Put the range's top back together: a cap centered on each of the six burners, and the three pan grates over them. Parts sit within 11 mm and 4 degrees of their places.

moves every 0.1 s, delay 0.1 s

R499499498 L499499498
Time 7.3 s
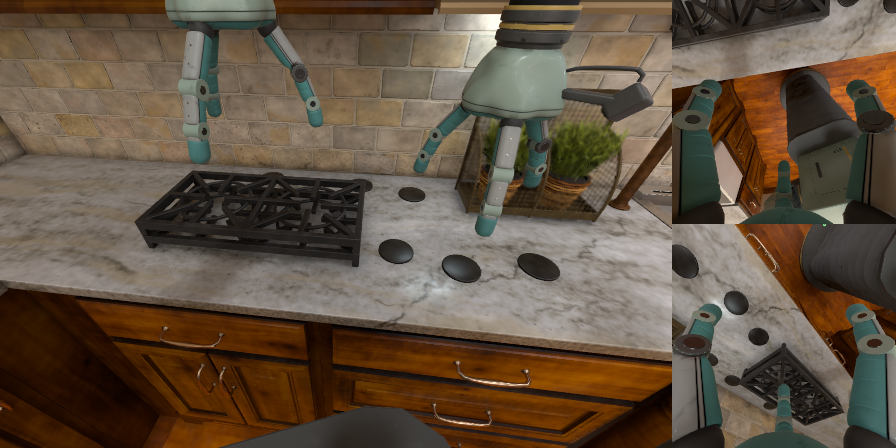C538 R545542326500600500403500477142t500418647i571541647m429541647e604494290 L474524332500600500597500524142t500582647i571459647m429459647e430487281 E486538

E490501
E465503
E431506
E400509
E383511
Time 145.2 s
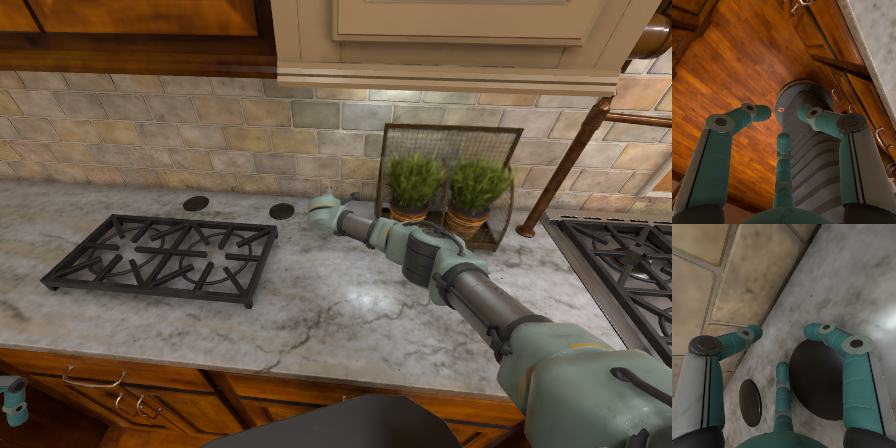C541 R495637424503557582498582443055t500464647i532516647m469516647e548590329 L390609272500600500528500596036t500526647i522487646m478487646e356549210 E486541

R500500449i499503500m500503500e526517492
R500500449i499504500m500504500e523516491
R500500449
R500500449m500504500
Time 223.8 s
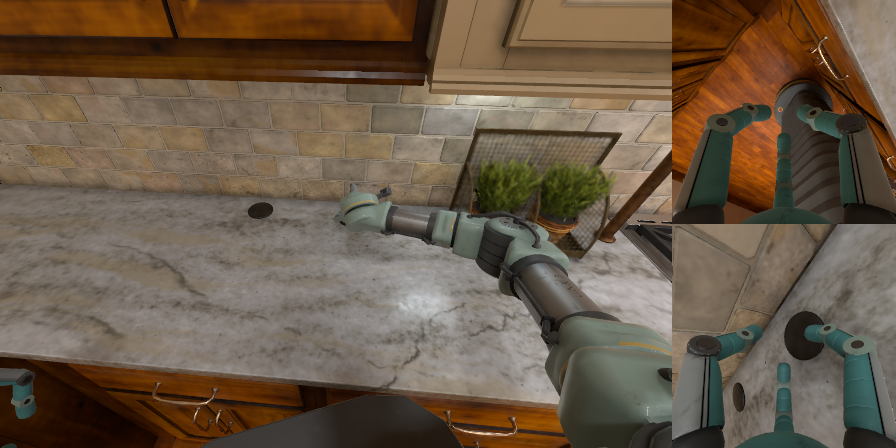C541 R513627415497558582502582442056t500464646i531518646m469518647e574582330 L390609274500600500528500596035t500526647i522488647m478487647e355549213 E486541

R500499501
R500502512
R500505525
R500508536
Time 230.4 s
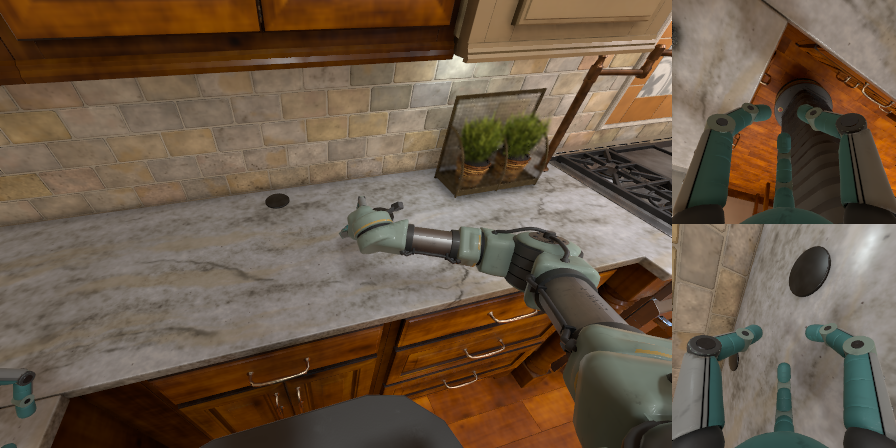C541 R521626402495557582504582443056t500464646i531518647m469518647e589583324 L390609274500600500528500596035t500526647i522488647m478487647e356549213 E486541

R549501538500495501500
R542500533500496501500
R533499526
R519499515500498500500
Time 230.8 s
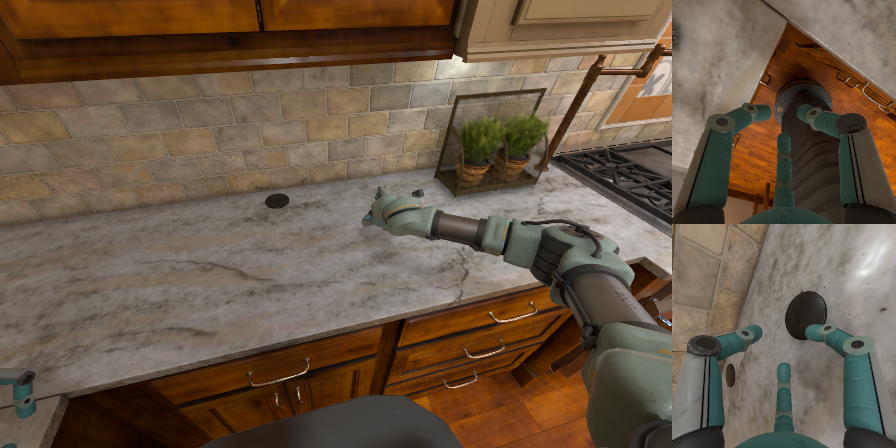C541 R536627414491558581506582443056t500464646i531518647m469518647e595579322 L390609274500600500528500596035t500526647i522488647m478487647e355549213 E486541

hold
hold
hold
hold
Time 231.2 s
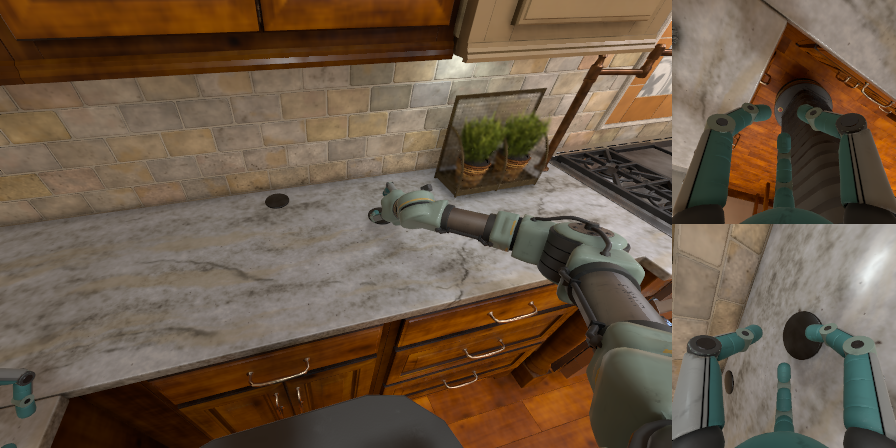C541 R539627417490558581507582443056t500464646i531518647m469518647e595578322 L390609274500600500528500596035t500526647i522488647m478487647e355549213 E486541

R499502512
R497505526
R495509539
R494510544
R494512544
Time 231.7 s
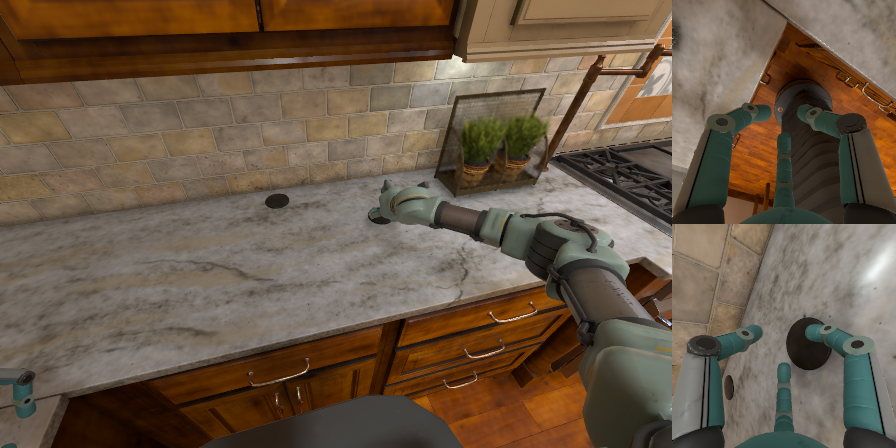C541 R538629426490558581507582443056t500464646i531518647m469518647e586578326 L390609274500600500528500596035t500526647i522488647m478487647e355549213 E486541

R495514539
R497518526
R500519511
R505515491501499500500
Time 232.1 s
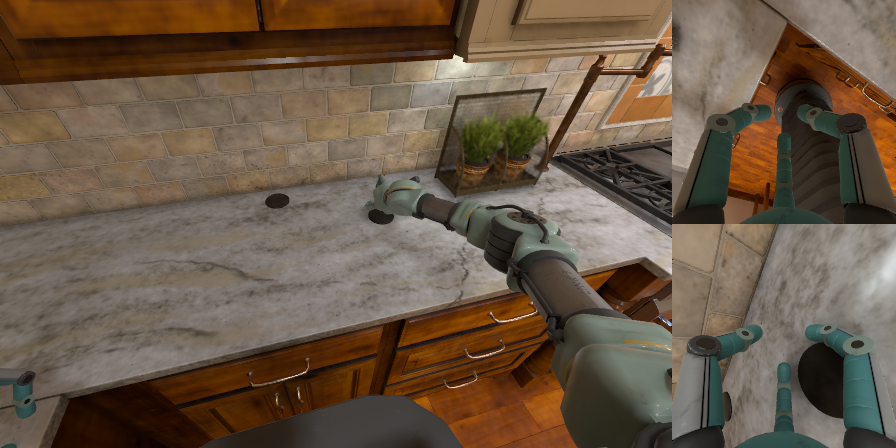C541 R536635438490558581507582443056t500464646i531518647m469518647e573580330 L390609274500600500528500596035t500526647i522488647m478487647e356549212 E486541

R510508474
R514503460500497500500
R516501453500497500500
R517501450500497500500m501503500
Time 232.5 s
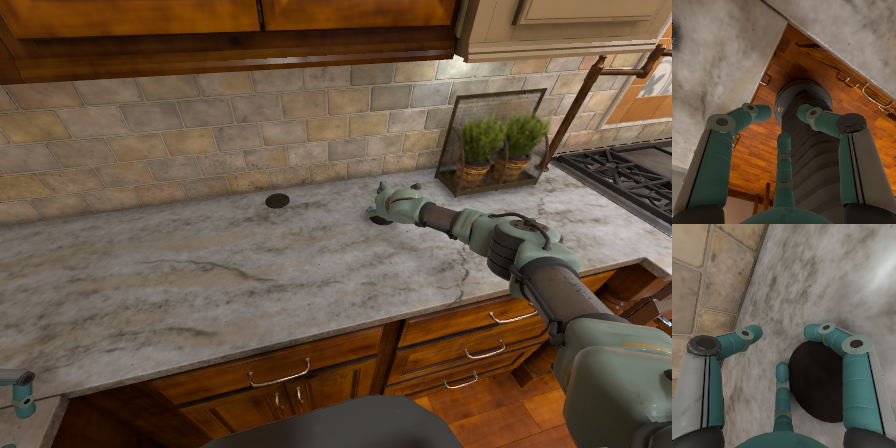C541 R539638431488557581508582443055t500464646i531516646m468516647e585582326 L390609274500600500528500596035t500526647i522488647m478487647e356549213 E486541

R516500449500497500500i500503500
R516500449500496500500m501504500
R516501449499496500500i500504500
R516501449499496500500m500504500
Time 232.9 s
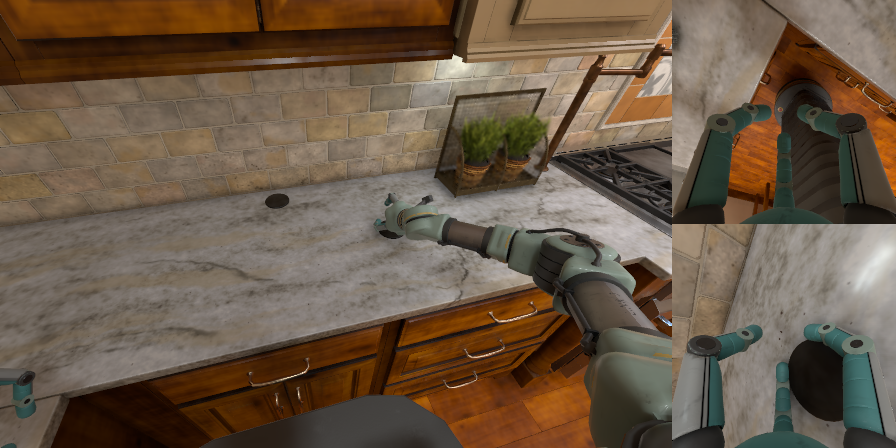C541 R543637415485557581510582444055t500464646i531517646m469516646e600583317 L390609274500600500528500596035t500526647i522488647m478487647e355549213 E486541

R516501449499496500500
R517501449m500505500
R517501449500496500500i500504500
R517501449
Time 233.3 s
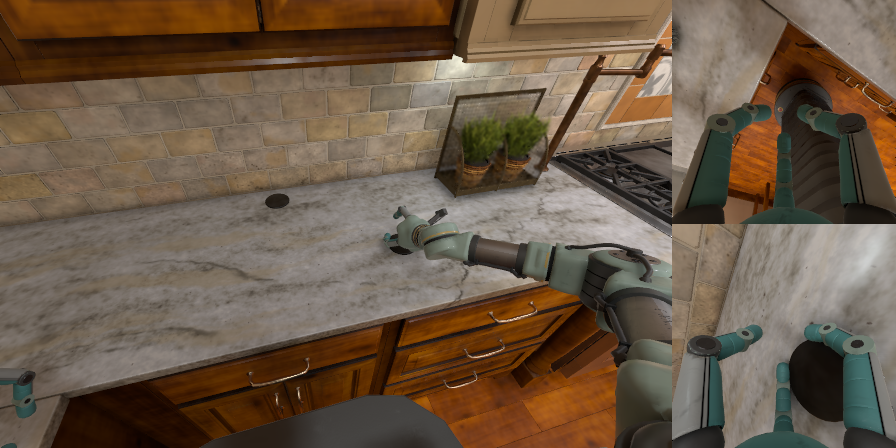C541 R548637400482557580513582444055t500464646i531517646m469517646e612582308 L390609274500600500528500596035t500526647i522488647m478487647e355549213 E486541

R517501449500496500500i501504501
R517501449499496500500m500505501
R517501449499496500500
R517502448499496500500i500504501
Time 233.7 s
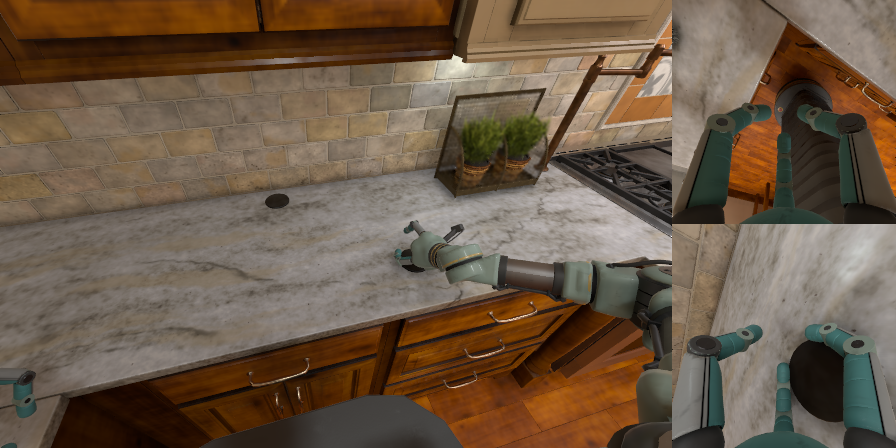C541 R553637384479557579515582445056t500464646i531518647m469517646e622579298 L390609274500600500528500596035t500526647i522488647m478487647e355549213 E486541

R516502448499496500500
R516502449499496500500
R515502452499496500500
R513502460i500505500m500505500
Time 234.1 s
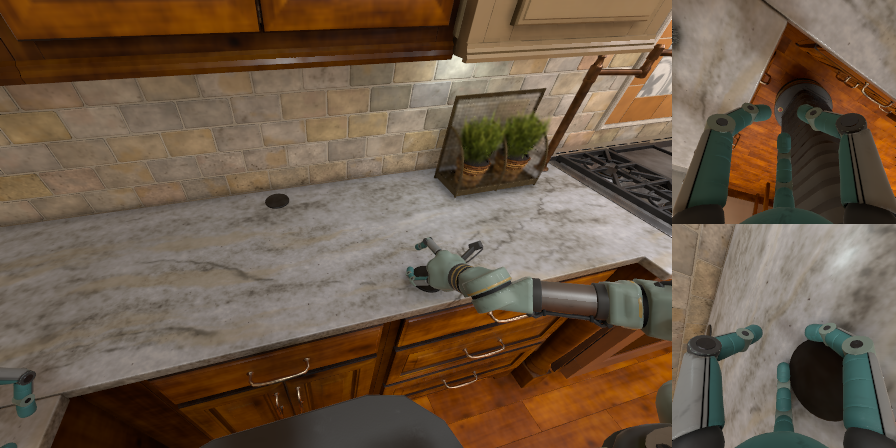C541 R558637368475557578517582446056t500464646i531517647m469517647e629574289 L390609274500600500528500596035t500526647i522488647m478487647e355549213 E486541

R510502469499498500500
R507502479
R505500485i500505500
R503492489501499501500m500506501
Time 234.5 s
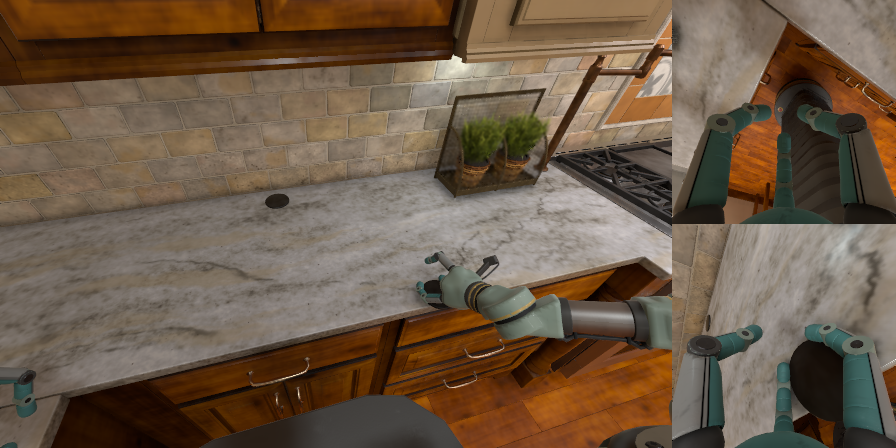C541 R561637359474557578519582446056t500464646i531518647m469517646e632571285 L390609275500600500528500596035t500526647i522488647m478487647e355549214 E486541

R504485489503500502500
R509484477504500502500
R513487461505500502500i500498500m500499500
R518494447504500501500i500497500m500496499
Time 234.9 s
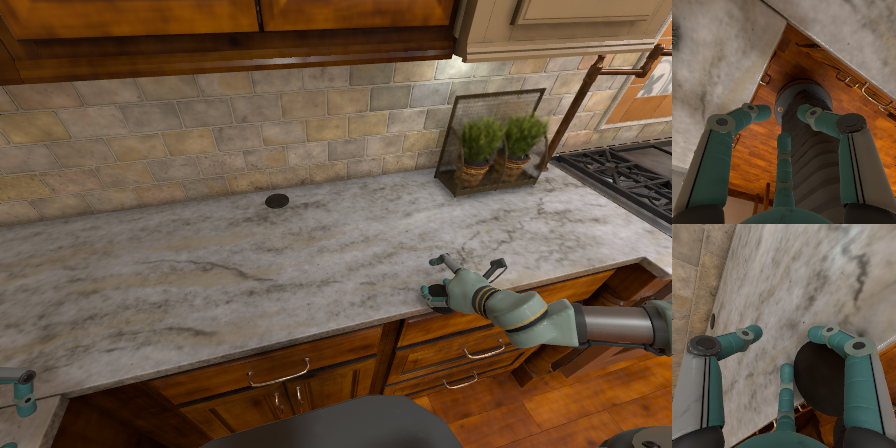C541 R563634354473554579517584449059t500464646i531522647m469523647e635567280 L390609274500600500528500596035t500526647i522488647m478487647e355549213 E486541

R519498444504500501500i500496500
R516509454503500501500m500497500
R511521468
R505529484m500499500
